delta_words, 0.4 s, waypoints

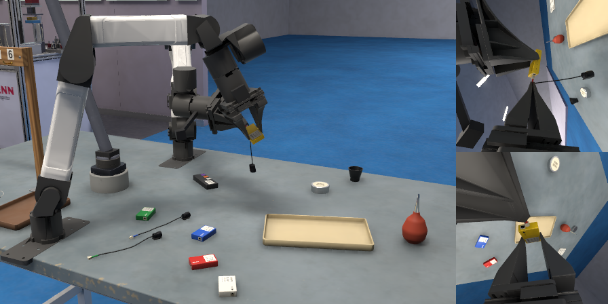R 53 281 1089, 47 88 -2, 86 -45 24, 29. L 31 276 1139, 91 2 -42, 16 91 38, 1. Camera 479, 0 29 96, 100 0 0

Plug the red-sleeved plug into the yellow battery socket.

R left 11 down 5 near 5 tipleft 3 close 10 L left 10 down 4 near 5 tipaway 4 cw 2 tipright 2 close 1
